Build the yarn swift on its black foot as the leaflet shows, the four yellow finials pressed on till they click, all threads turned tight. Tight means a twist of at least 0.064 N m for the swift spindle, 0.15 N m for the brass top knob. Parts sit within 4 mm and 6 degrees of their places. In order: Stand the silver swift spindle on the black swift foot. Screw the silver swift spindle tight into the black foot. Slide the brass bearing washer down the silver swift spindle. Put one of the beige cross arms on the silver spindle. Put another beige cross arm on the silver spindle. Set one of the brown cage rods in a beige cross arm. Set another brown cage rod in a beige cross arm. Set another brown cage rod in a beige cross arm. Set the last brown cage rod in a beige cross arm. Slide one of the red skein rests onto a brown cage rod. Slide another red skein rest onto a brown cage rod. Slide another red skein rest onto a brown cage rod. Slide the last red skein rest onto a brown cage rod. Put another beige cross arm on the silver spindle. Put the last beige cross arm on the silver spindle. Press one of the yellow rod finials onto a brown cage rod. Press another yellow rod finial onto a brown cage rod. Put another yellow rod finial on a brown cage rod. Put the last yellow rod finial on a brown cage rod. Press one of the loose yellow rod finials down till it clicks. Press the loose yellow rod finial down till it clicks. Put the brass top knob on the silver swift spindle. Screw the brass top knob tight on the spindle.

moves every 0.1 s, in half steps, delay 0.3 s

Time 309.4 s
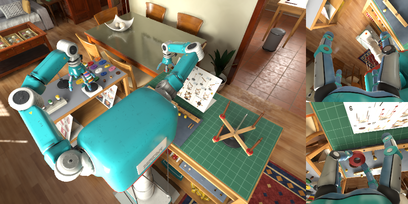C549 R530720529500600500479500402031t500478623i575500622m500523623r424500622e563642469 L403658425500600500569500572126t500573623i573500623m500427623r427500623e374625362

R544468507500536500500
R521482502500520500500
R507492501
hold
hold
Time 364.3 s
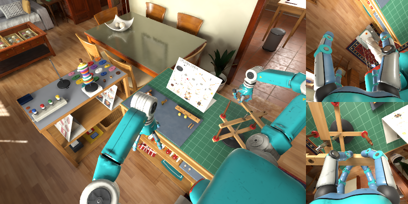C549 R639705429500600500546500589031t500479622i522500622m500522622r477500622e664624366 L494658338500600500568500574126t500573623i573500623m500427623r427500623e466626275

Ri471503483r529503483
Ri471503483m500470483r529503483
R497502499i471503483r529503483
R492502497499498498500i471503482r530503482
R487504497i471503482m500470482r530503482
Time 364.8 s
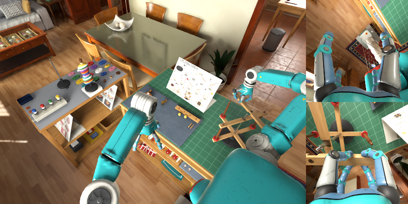C549 R639705429500600500546500589031t500479622i522500622m500522622r477500622e664624366 L494658338500600500568500574126t500573623i573500623m500427623r427500623e466626275

R486504498498500496500i471503482r529503482
R486504498i471503482r529503482
R485502497499500498500i471503483r529503483
R487504497499500498500i471503483r530503483
R495512498i471503483r530503483
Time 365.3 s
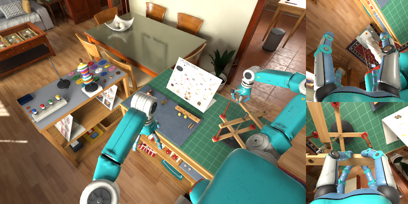C549 R636705429502600500546499589031t500479622i522500622m500522622r477500622e664625368 L494658338500600500568500574126t500573623i573500623m500427623r427500623e466626275

R499518498i471503482r530503482
R502518499i471503482r530503482
R502518499i471503482r530503482
R501516497i471503482r530503482
R501516497i471503482r530503482
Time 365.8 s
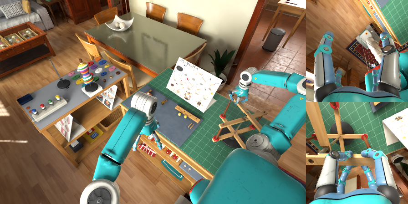C549 R634708428503600500546499589031t500479622i522500622m500522622r477500622e663626370 L494658338500600500568500574126t500573623i573500623m500427623r427500623e466626275

R500520500i471503482r530503482
R500520500i471503482r530503482
R502518499i471503482r530503482
R502514499i471503483r529503483
R499512498t500518491i471503483r529503483
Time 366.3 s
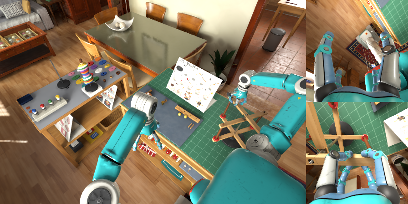C549 R634713428503600499546499589031t500479622i522500622m500522622r477500622e662628371 L494658338500600500568500574126t500573623i573500623m500427623r427500623e466626275

R499508498i471503483r530503483
R502508499i471504483r529504483
R502508499i471504483r529504483
R501508497503500501500i471504483r530504482
R500508500i471504483r530504482
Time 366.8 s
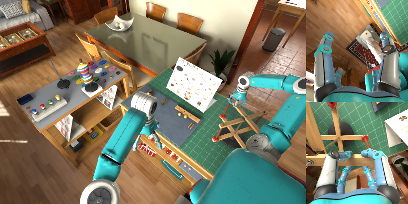C549 R634715428503600499546499589031t500479622i522500622m500522622r477500622e662628372 L494658338500600500568500574126t500573623i573500623m500427623r427500623e466626275

R499506503503500501500i471504483r530504482
R497506504503502501500i471504483r530504482
R496506502i471504483r530504483
R497506499500502500500i471504483r529504483
R498506496i471504483r530504483
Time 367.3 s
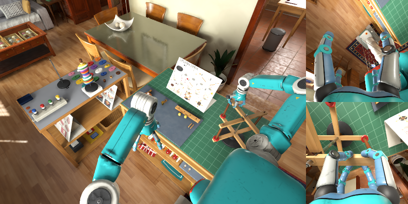C549 R634717428502600501546498589031t500479622i522500622m500522622r477500622e662629372 L494658338500600501568500574126t500573623i573500623m500427623r427500623e466626275

R499504494i471504483r530504482
R501502493501500502500i471504483r530504482
R502504495i471504483r530504482
R504506498500500500500i471504483r529504482
R503510501i471504483r529504483
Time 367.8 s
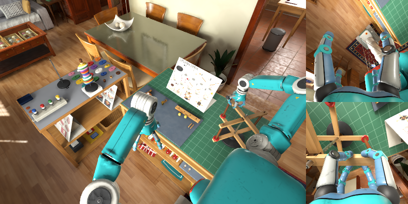C549 R634718428503600501546498589031t500479622i522500622m500522622r477500622e662629372 L494658339500600500568500574126t500573623i573500623m500427623r427500623e466626275

R502510504500500500500i471504482r530504482
R500508504i471504483r530504482
R497504504i471504483r530504482
R495502503500502500500i471504483r529504482
R496502500i471504483r530504482
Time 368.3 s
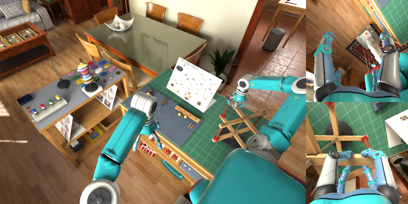C549 R634719428502600501545498589031t500478622i522500622m500522622r477500622e662629373 L494658338500600500568500574126t500573623i573500623m500427623r427500623e466626275

R495504498501502502500i471504482r530504482
R498502496i471504482r529504482
R499502494i471504482r530504482
R501502493i471504482r530504482
R503502496500500500500i471504482m500469481r530504482
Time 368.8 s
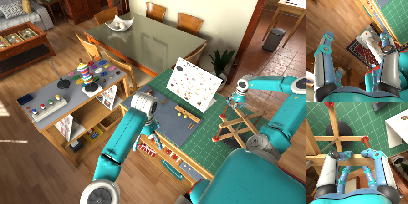C549 R634720428502600501546498589030t500479622i522500622m500522622r477500622e662630373 L494658338500600500568500574126t500573623i573500623m500427623r427500623e466626275

R504502498i471504482r530504482
R503504501500500500500i471504482m500470482r530504482
R502504504i471504482r530504482
Ri471504482r530504482
R497504499i471504482r530504482
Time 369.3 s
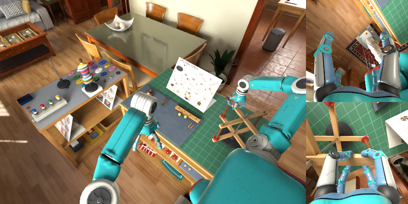C549 R634720428502600501545498589031t500478622i522500622m500522622r477500622e662629373 L494658338500600500568500574126t500573623i573500623m500427623r427500623e466626275

R497504499500502500500i471504482r530504482
R499502498i471504482r530504482
Rt500517491i471504482r530504482
Ri471504482r529504482
Ri471504482r530504482
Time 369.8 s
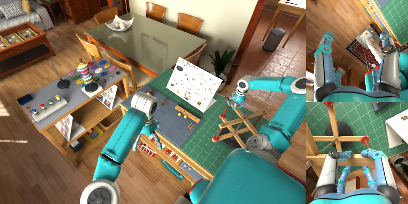C549 R634721428502600501546498589031t500478622i522500622m500522622r477500622e662630373 L494658338500600500568500574126t500573623i573500623m500427623r427500623e466626275

Ri471504482r530504482
Ri471504482r530504482
Ri471504482r530504482
Ri471504482r530504482
Ri471504482r530504482
Ri471504482r530504482
Ri471504482r530504482
Ri471504482r530504482
Ri471504482r530504482
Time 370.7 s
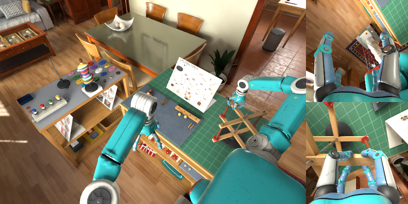C549 R634720428502600501546498589031t500478622i522500622m500522622r477500622e662630373 L494658338500600500568500574126t500573623i573500623m500427623r427500623e466626275

Ri471504482r530504482
R499504498i471504482r530504482
R500508500497500499500i471504482r530504482
R500508500i471504482r530504482
R500506500i471504482r530504482
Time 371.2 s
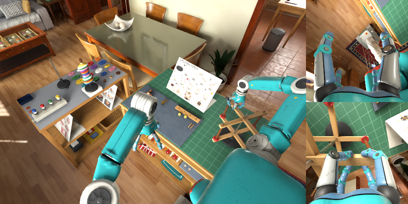C549 R634721428502600501546498589031t500478622i522500622m500522622r477500622e662630373 L494658338500600500568500574126t500573623i573500623m500427623r427500623e466626275

Ri471504482r530504482
Ri471504482r530504482
Ri471504482r530504482
Ri471504482r530504482
Rt500510496i483502492m500482492r518502492
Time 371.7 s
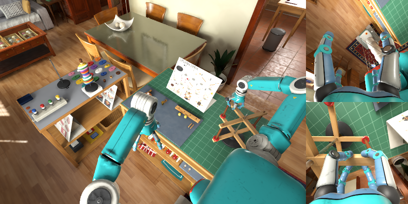C549 R634722428502600500546499589031t500478622i522500622m500522622r477500622e661630374 L494658338500600501568500574126t500573623i573500623m500427623r427500623e466626275

Rt500501500i498500500m500498500r502500500
Rt500499500i501500500m500501500r499500500
Rt500498500i502500500m500502500r498500500
Rt500497499i503500499m500503499r497500499
Rt500494500i507500500m500506500r495500500
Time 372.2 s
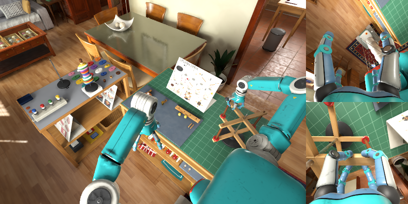C549 R634722428502600500546499589034t500477623i523500623m500524623r476500623e661630374 L494658338500600500568500574126t500573623i573500623m500427623r427500623e466626275

Rt500493500i508500500m500507500r494500500
R501502497t500495501i506500501
Ri502500500m500502500
hold
R502490499
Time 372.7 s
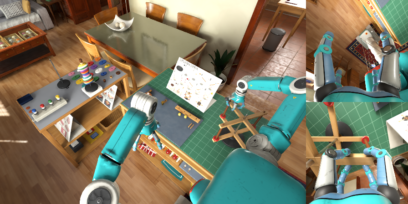C549 R634722428502600500546499589049t500469622i531500623m500531623r469500623e661630374 L494658338500600500568500574126t500573623i573500623m500427623r427500623e466626275

R502464499
R502446499
R501446497
R501460497
R500482500
